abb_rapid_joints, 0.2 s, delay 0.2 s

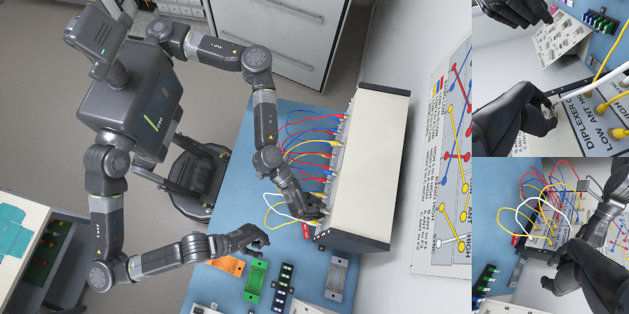R joints 18 64 -11 119 65 -50 -56, 495 -323 236, 73 -23 -65, 30 95 0, 12, tips 15 28 124, 15 66 125, 6 43 74, -10 40 66, -22 39 59. L joints 87 -2 -93 71 24 -42 1, 630 -173 284, 89 12 -44, -14 99 -3, 4, tips 12 -33 124, 16 -60 126, 7 -45 63, -10 -43 56, -22 -42 51. Torso joints 389. Base. Camera 528 -346 1150, -20 29 -93, 95 29 -12
T_ROB_R: MoveAbsJ [17.9,63.6,-11.3,118.6,65.1,-49.8,-56.4], vmax, fine, tool0;
T_ROB_R: g_MoveTo 11.9;
T_ROB_R: Set_thumb [15.5,27.6,124.1];
T_ROB_R: Set_index [15.1,66.0,125.2];
T_ROB_R: Set_middle [6.5,43.0,74.1];
T_ROB_R: Set_ring [-9.7,40.1,65.9];
T_ROB_R: Set_little [-21.6,39.2,59.4];
T_ROB_L: MoveAbsJ [87.4,-1.6,-93.3,70.8,23.6,-42.2,1.3], vmax, fine, tool0;
T_ROB_L: g_MoveTo 4.3;
T_ROB_L: Set_thumb [12.4,-33.4,123.8];
T_ROB_L: Set_index [16.3,-60.2,125.6];
T_ROB_L: Set_middle [6.8,-45.3,63.0];
T_ROB_L: Set_ring [-10.0,-43.2,56.0];
T_ROB_L: Set_little [-21.7,-42.0,50.8];
Set_torso [388.8];
Set_base [0.0,0.0,0.0];

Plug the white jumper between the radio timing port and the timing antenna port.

T_ROB_R: MoveAbsJ [17.7,63.8,-11.2,118.7,65.1,-49.7,-56.3], vmax, fine, tool0;
T_ROB_R: g_MoveTo 12.4;
T_ROB_R: Set_thumb [15.8,27.4,124.1];
T_ROB_R: Set_index [14.7,66.2,125.1];
T_ROB_R: Set_middle [6.3,43.1,73.9];
T_ROB_R: Set_ring [-9.8,40.1,65.8];
T_ROB_R: Set_little [-21.4,39.2,59.4];
T_ROB_L: MoveAbsJ [92.6,2.5,-91.8,78.6,38.2,-44.5,-4.4], vmax, fine, tool0;
T_ROB_L: g_MoveTo 13.3;
T_ROB_L: Set_thumb [14.4,-27.5,123.8];
T_ROB_L: Set_index [14.8,-67.0,125.1];
T_ROB_L: Set_middle [6.9,-44.2,68.5];
T_ROB_L: Set_ring [-10.0,-40.8,62.3];
T_ROB_L: Set_little [-20.8,-39.7,56.0];
